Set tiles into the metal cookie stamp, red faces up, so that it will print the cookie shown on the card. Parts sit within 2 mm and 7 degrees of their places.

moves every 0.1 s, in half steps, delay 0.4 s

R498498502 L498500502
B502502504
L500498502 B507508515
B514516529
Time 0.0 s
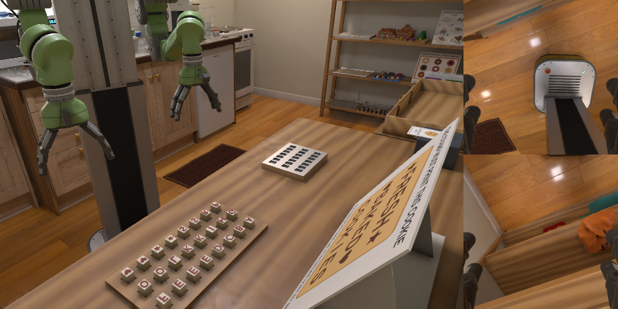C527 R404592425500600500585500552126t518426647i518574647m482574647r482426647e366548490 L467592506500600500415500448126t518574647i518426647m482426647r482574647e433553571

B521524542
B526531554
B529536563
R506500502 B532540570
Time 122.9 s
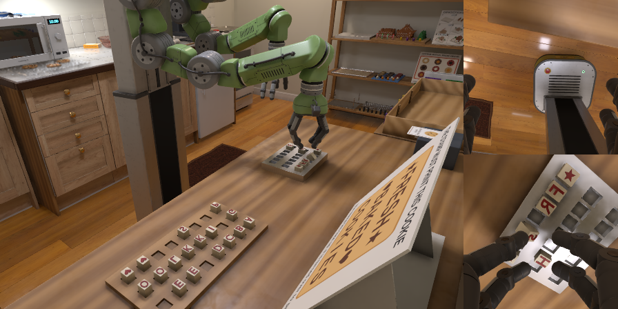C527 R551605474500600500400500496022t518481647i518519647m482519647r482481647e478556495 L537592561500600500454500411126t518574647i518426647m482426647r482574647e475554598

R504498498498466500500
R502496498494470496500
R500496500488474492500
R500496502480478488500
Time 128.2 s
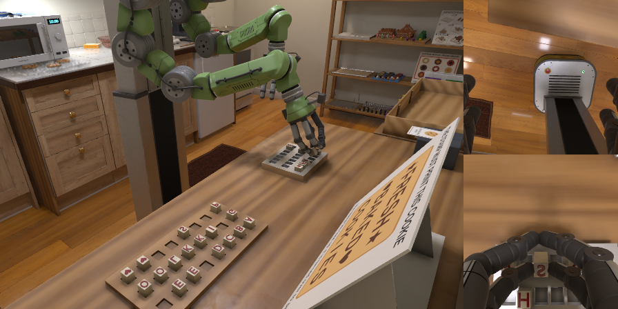C527 R557607470539587471441500419000t518492646i518505646m482514646r482486646e458567503 L537592561500600500454500411126t518574647i518426647m482426647r482574647e475554598

R504506494520500526500
R504506496518500524500
R502504498514502518500
R500504500508502512500
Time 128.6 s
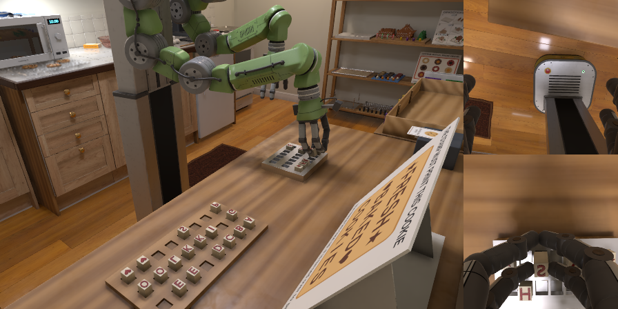C527 R558608469518597487440500420000t518492646i518505646m482514646r482486646e473559497 L537592561500600500454500411126t518574647i518426647m482426647r482574647e475554598

hold
R498498500
hold
Ri500497499
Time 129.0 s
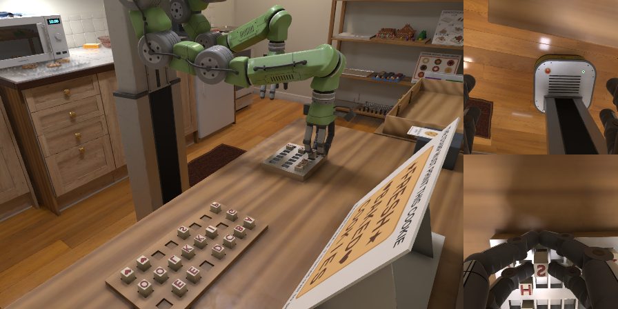C527 R559610468501600500440500420000t518492646i518505646m482514646r482486646e485551492 L537592561500600500454500411126t518574647i518426647m482426647r482574647e475554599

hold
R498500500502500502500
R498500498504500504500
R500502498504500504500
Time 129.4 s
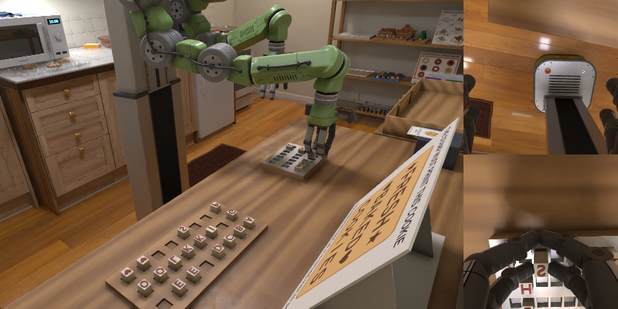C527 R559610468498600501440500420000t518492646i518505646m482514646r482486646e487550491 L537592561500600500454500411126t518574647i518426647m482426647r482574647e475554599

R500504498504500504500
R498506500504500504500
R498506500502500504500
R498508500
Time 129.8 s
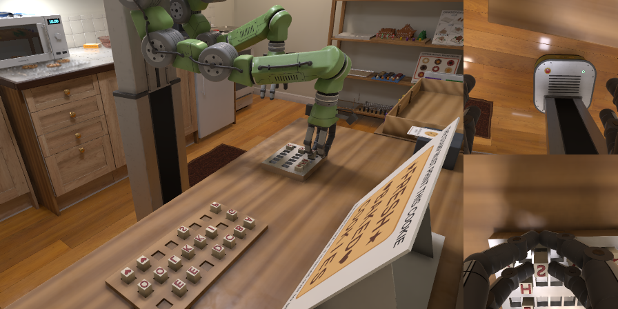C527 R559611468497600502440500420000t518492646i518505646m482514646r482486646e488549490 L537592561500600500454500411126t518574647i518426647m482426647r482574647e475554598

R498508500
R498504500
R498502500
R498502502
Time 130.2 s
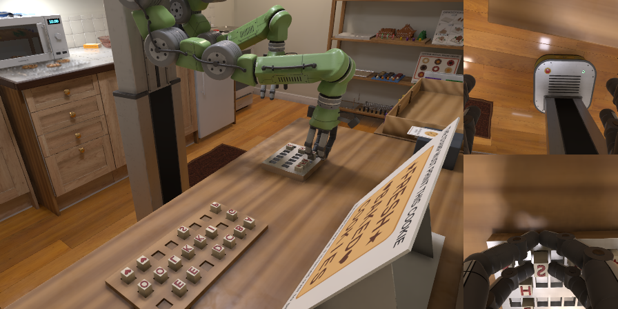C527 R559612468493600505440500420000t518492646i518505646m482514646r482486646e490548489 L537592561500600500454500411126t518574647i518426647m482426647r482574647e475554598

hold
hold
hold
Ri500497499r500504499
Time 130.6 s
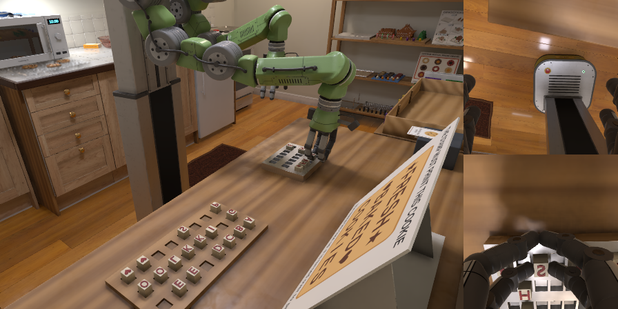C527 R559614468493600505440500420000t518492646i518505646m482514646r482486646e490548489 L537592561500600500454500411126t518574647i518426647m482426647r482574647e475554599

R498498500t500497500i500503500m500499499r500501499
Rt500492501i500510501m500502500r500498500
Rt500490500i500512500m500504500r500497500
Rt500493500r500497500
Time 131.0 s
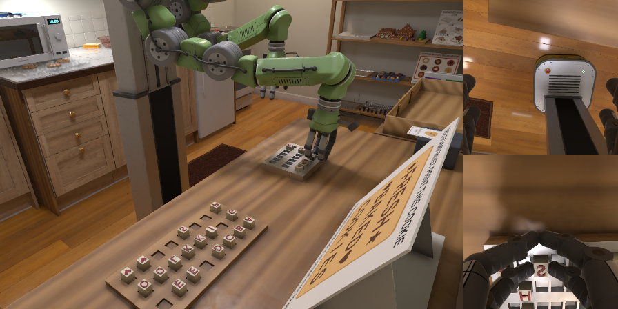C527 R559614468493600505440500420000t518492646i518505646m482514646r482486646e490548489 L537592561500600500454500411126t518574647i518426647m482426647r482574647e475554598

hold
hold
hold
hold
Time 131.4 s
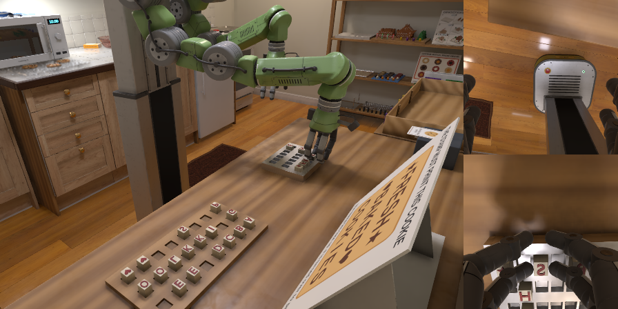C527 R559614468493600505440500420014t518484646i518514646m482517646r482483646e490548489 L537592561500600500454500411126t518574647i518426647m482426647r482574647e475554598

hold
R498490500
R498482500
R498476500
R496472500500502498500t500497500i500503500m500502500r500498500
R494476502496514494500
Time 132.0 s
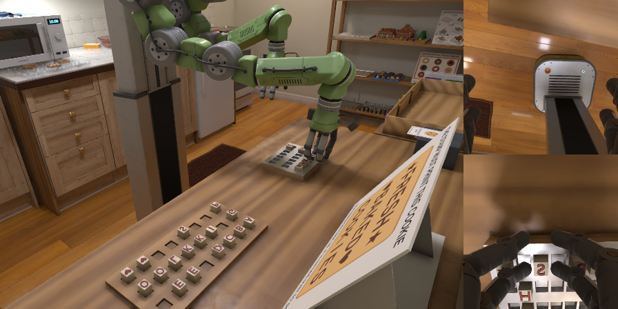C527 R559614468493600505440500420019t518482646i518518646m482518646r482482646e490548489 L537592561500600500454500411126t518574647i518426647m482426647r482574647e475554598

R490484506492526492500r500498500
R488490506492534492500
R488494504494536494500
R490498506498536498500
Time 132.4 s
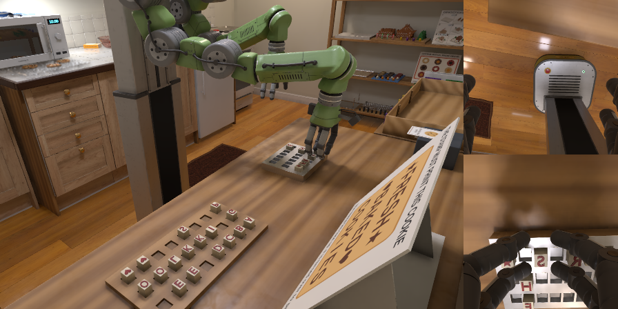C527 R559609468494600505439500421020t518482646i518518646m482518646r482482646e490547489 L537592561500600500454500411126t518574647i518426647m482426647r482574647e475554598

R490500506500536500500
R490500504500536502500
R490500504500536502500
R490498506500538500500
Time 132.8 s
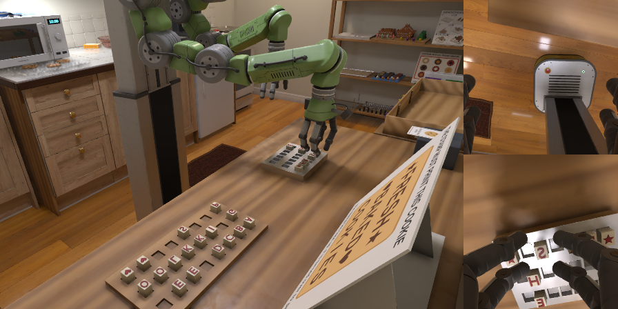C527 R558607469500600500422500437025t518480646i518521646m482520647r482480646e484551492 L537592561500600500454500411126t518574647i518426647m482426647r482574647e475554598

R488500508500536500500
R488498508500536500500
R488500506500536500500
R488498506500536500500
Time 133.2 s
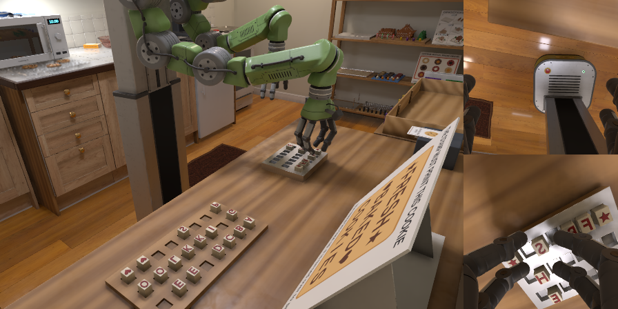C527 R556607470500600500408500461025t518479646i518521646m482520647r482480646e483553492 L537592561500600500454500411126t518574647i518426647m482426647r482574647e475554598

R488500508500536500500
R488500508500538500500
R490498508500536500500
R490498510496534502500
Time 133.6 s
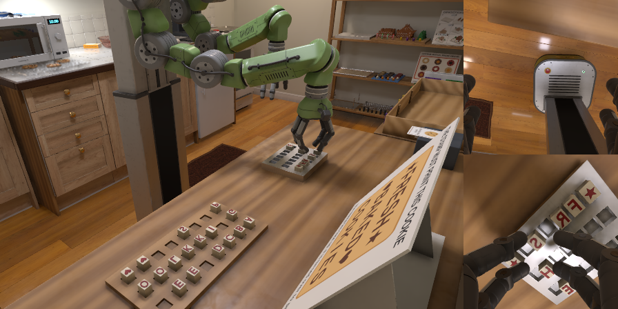C527 R554607471500600500401500488025t518479646i518521646m482520647r482480646e481555493 L537592561500600500454500411126t518574647i518426647m482426647r482574647e475554598

R488498510490532504500
R490496512482530506500
R492496514476526508500
R494498514474524510500
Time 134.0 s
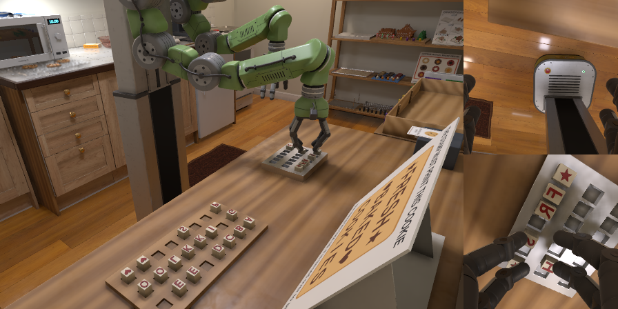C527 R552607473500600500401500516025t518479646i518521646m482520647r482480646e479557494 L537592561500600500454500411126t518574647i518426647m482426647r482574647e475554598

R496498514474522512500
R494500514474522514500
R494500514474522514500
R496500514474520516500
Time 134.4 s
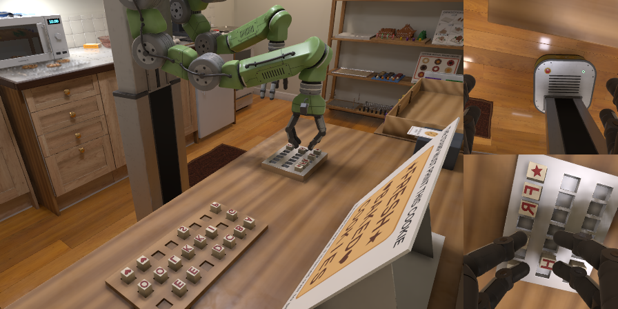C527 R550607475495599488407500538025t518479646i518521646m482520647r482480646e479558498 L537592561500600500454500411126t518574647i518426647m482426647r482574647e475554598

R496500512476518516500
R496500508484512510500
hold
hold
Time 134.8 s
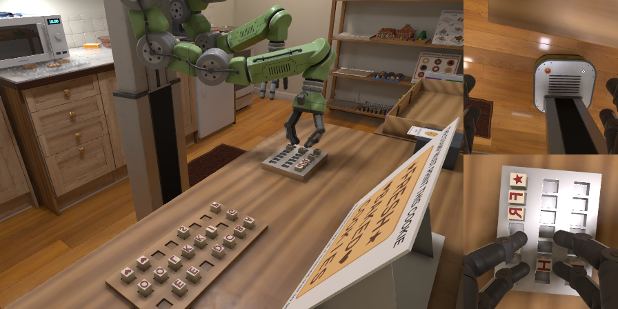C527 R549607477482594471415500553025t518479646i518521646m482520647r482480646e483555503 L537592561500600500454500411126t518574647i518426647m482426647r482574647e475554598

hold
hold
R500508500
R500516500
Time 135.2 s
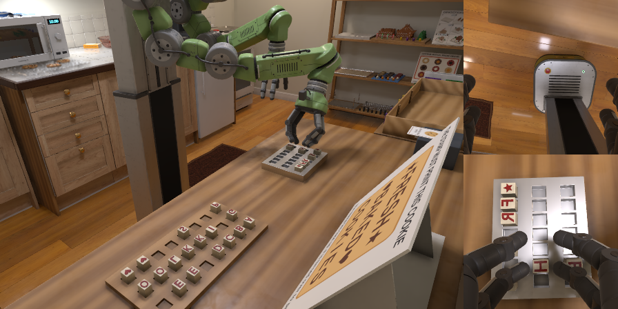C527 R548607479471588462420500561025t518479646i518521646m482520647r482480646e489552505 L537592561500600500453500411126t518574647i518426647m482426647r482574647e475554598

R500520500
R498520500t500502500i500498500m500497500r500502500
R496514500t500504500i500496500m500495500r500505500
R496506500
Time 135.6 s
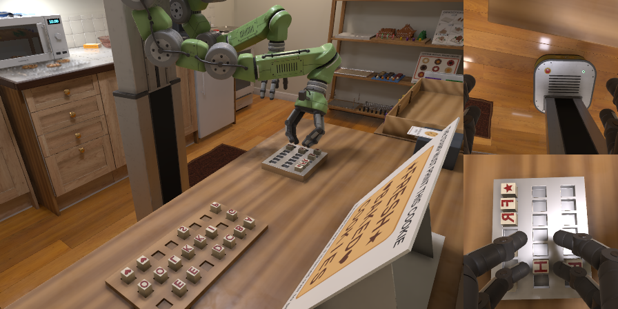C527 R548608479472588462420500560025t518479646i518521646m482520647r482480646e489552505 L537592561500600500454500411126t518574647i518426647m482426647r482574647e475554598

Rt500504500i500496500m500495500r500505500
Rt500504500i500496500m500499500r500500499
Rt500504501i500496501m500500499r500499500
R498500500t500504501i500496501
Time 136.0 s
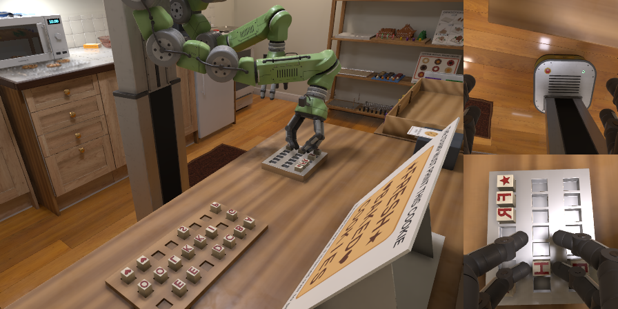C527 R548612479471588462420500560022t518481646i518519646m482518647r482481646e489554505 L537592561500600500454500411126t518574647i518426647m482426647r482574647e475554598

Rt500504500i500495500
Rt500506500i500494500
Rt500506500i500494500m500501501
Rt500505500i500494500
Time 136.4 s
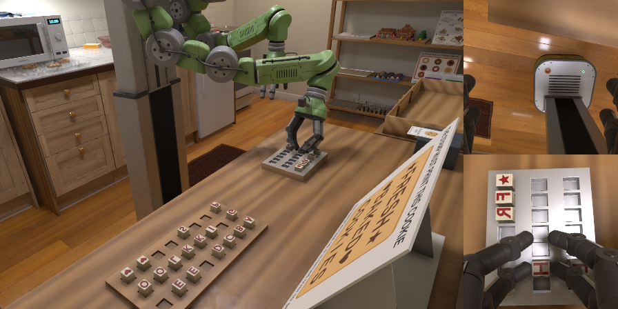C527 R548612479472588462420500560012t518486646i518515646m482517647r482482647e489554505 L537592561500600500454500411126t518574647i518426647m482426647r482574647e475554598

Rt500502499i500497499m500498500r500504499
R498498500t500506497i500491496m500490497r500511497
R498494500m500491497r500510497
R498490500t500504498i500494497m500494498r500506498
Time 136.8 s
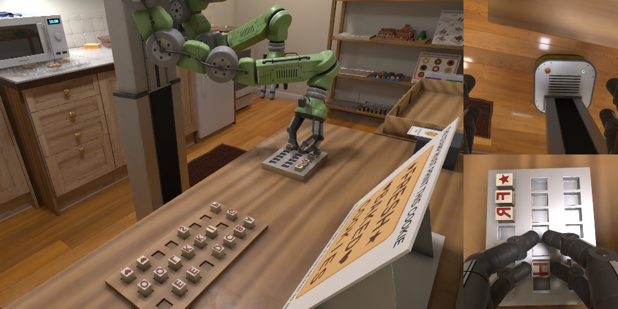C527 R548612479472588462420500560000t518492647i518509647m482517646r482482647e489554505 L537592561500600500454500411126t518574647i518426647m482426647r482574647e475554598

R498484500t500503499i500495498
R496478500
R496474500
R498476500
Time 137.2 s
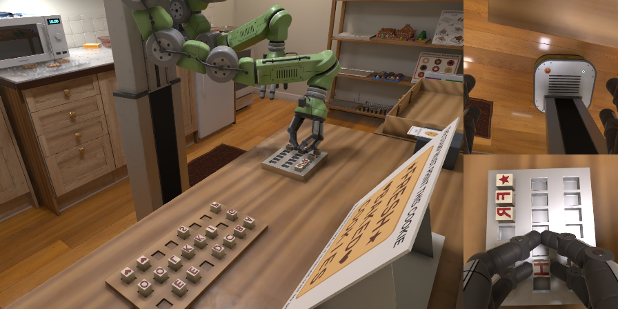C527 R549612479472588462420500560000t518494646i518506647m482516647r482484646e489554505 L537592561500600500454500411126t518574647i518426647m482426647r482574647e475554598

R498486500
Rt500503498
hold
hold
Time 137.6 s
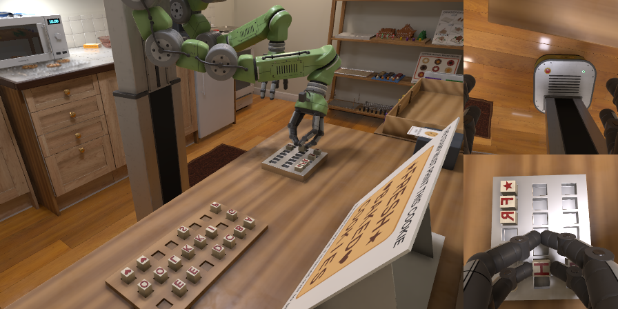C527 R548607479472588462420500560000t518494647i518507647m482516647r482484646e489552505 L537592561500600500454500411126t518574647i518426647m482426647r482574647e475554598

R502492498i500496498
R506484494
R514484486t500502499
R522492480
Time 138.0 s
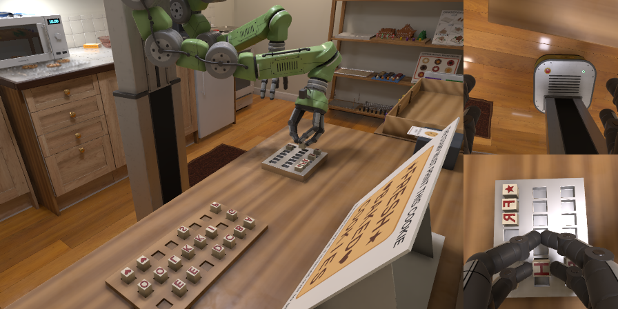C527 R548606479472588462420500560000t518494646i518507647m482516647r482484646e489551505 L537592561500600500454500411126t518574647i518426647m482426647r482574647e475554598

R528498478
R526502478
R518506484
R510508492
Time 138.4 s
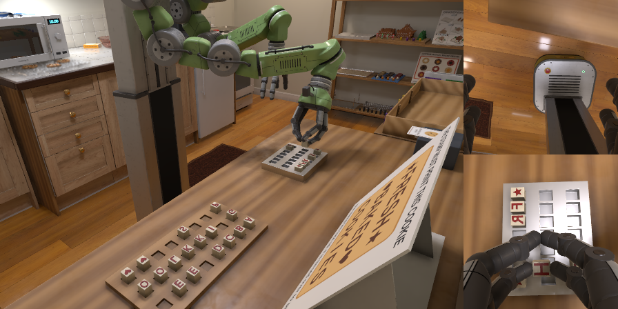C527 R551604477471588462420500560000t518494646i518507646m482516647r482484646e491549505 L537592561500600500454500411126t518574647i518426647m482426647r482574647e475554598

R502506498
hold
hold
R498498500
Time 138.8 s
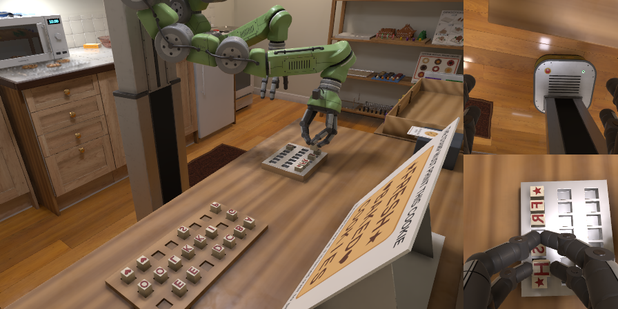C527 R556605473471588463420500561000t518494646i518506646m482516647r482484646e497547503 L537592561500600500454500411126t518574647i518426647m482426647r482574647e475554598

hold
R498504498
R498510498
R498514500
R498516500
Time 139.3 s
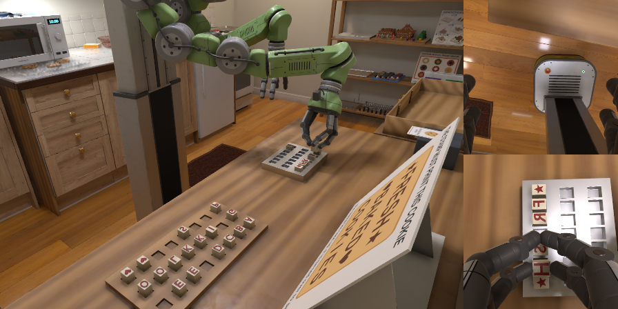C527 R557605473472588462420500560000t518494646i518506646m482516647r482484646e497547502 L537592561500600500454500411126t518574647i518426647m482426647r482574647e475554598

R498516500
R498514500
R498512500
R496510500
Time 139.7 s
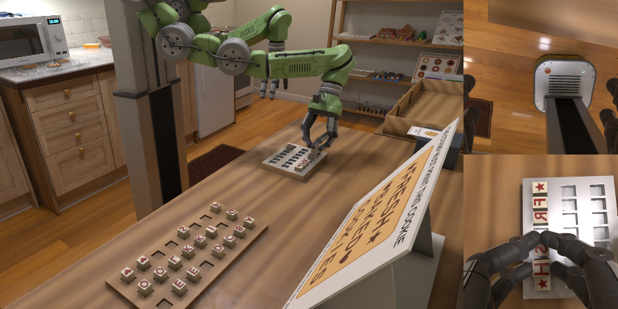C527 R557607472472588462420500560000t518494646i518506646m482516647r482484646e498548502 L537592561500600500454500411126t518574647i518426647m482426647r482574647e475554598

hold
hold
R498498500
hold
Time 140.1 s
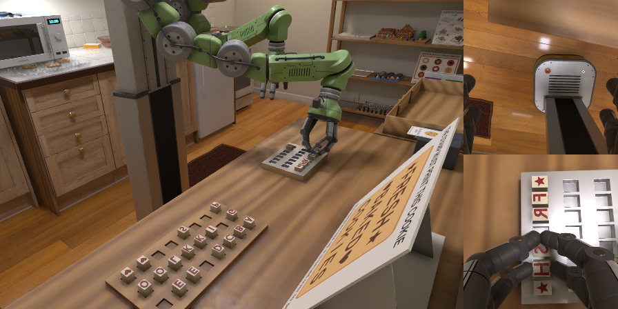C527 R557611472471588462420500560000t518494646i518506646m482516647r482484646e498550502 L537592561500600500454500411126t518574647i518426647m482426647r482574647e475554598

Ri500497498
Rt500498499i500501499m500496499r500503499
Rt500490500i500509500m500501500r500499500
Rt500486501i500514501m500503500r500496500
Rt500488501i500513501m500504500
Rr500497500
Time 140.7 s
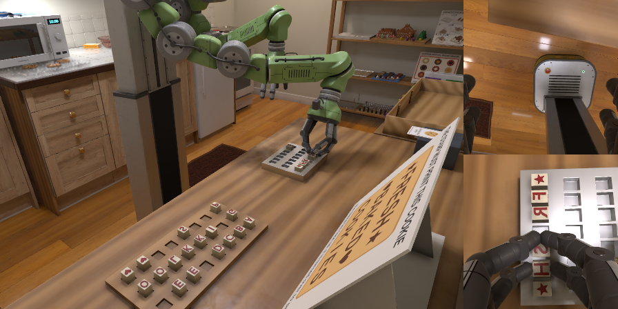C527 R557612472472588462420500560000t518494646i518507646m482516647r482484646e498550502 L537592561500600500454500411126t518574647i518426647m482426647r482574647e475554598

Ri500503500
hold
hold
Rt500501500i500499500
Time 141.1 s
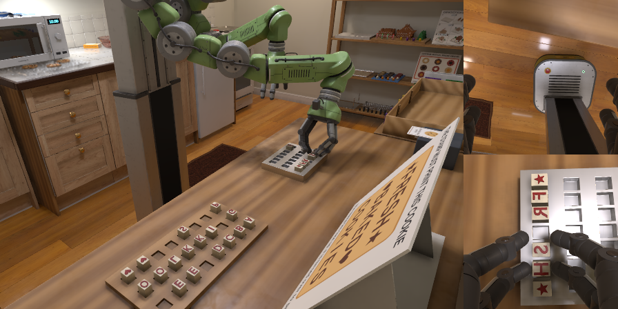C527 R557612472472588462420500560023t518480647i518519647m482519647r482481646e498550502 L537592561500600500454500411126t518574647i518426647m482426647r482574647e475554598

Rm500499500
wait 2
R498490500i500501500m500501500
R496478500m500501500
R494472494
R488472486
R476476470
R464482450
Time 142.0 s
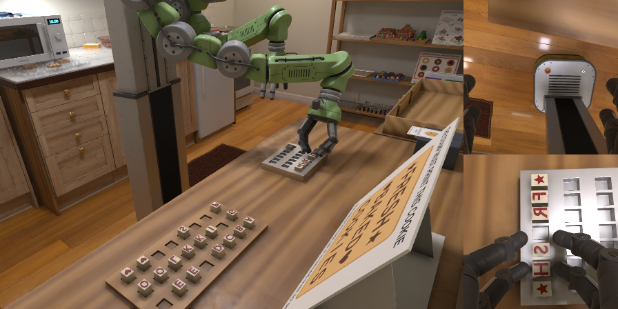C527 R557611472472588462420500560024t518480647i518520647m482520647r482480647e498550502 L537592561500600500454500411126t518574647i518426647m482426647r482574647e475554598

R450492432
R440496418
R436498412
R436498412
